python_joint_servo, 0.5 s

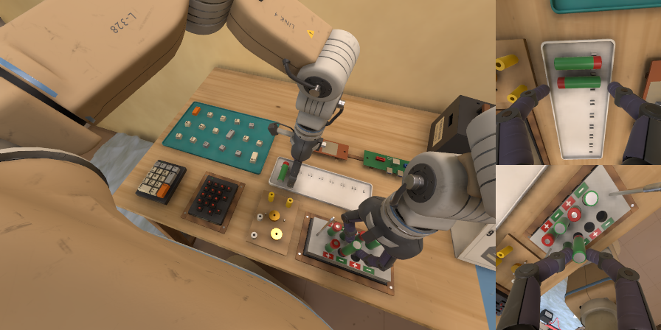R joints 121 -1 -115 118 -55 14 -33, 285 -70 102, 0 0 -100, -50 -87 0, 12, tips 0 -14 146, 0 15 146. L joints 108 3 -125 87 -56 18 8, 413 116 43, 0 0 -100, 97 24 0, 76, tips 0 47 146, 0 -46 146. Torso joints 466. Base. Head 35 56. Camera 84 41 523, 46 32 -83, 57 -82 0
right.servo_j([2.108, -0.021, -2.002, 2.054, -0.958, 0.250, -0.573])
right.gripper.move(0.012)
right.move_thumb(0.000, -0.014, 0.146)
right.move_index(0.000, 0.015, 0.146)
left.servo_j([1.880, 0.050, -2.184, 1.519, -0.985, 0.306, 0.145])
left.gripper.move(0.076)
left.move_thumb(0.000, 0.047, 0.146)
left.move_index(0.000, -0.046, 0.146)
torso.move(0.466)
base.move(0.000, 0.000, 0.000)
head.move(0.608, 0.970)

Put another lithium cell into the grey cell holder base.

right.servo_j([2.106, -0.018, -2.005, 2.053, -0.957, 0.249, -0.576])
right.gripper.move(0.000)
right.move_thumb(0.000, 0.003, 0.138)
right.move_index(0.000, -0.008, 0.136)
left.servo_j([1.875, 0.041, -2.202, 1.512, -0.966, 0.306, 0.148])
left.gripper.move(0.077)
left.move_index(0.000, -0.047, 0.146)
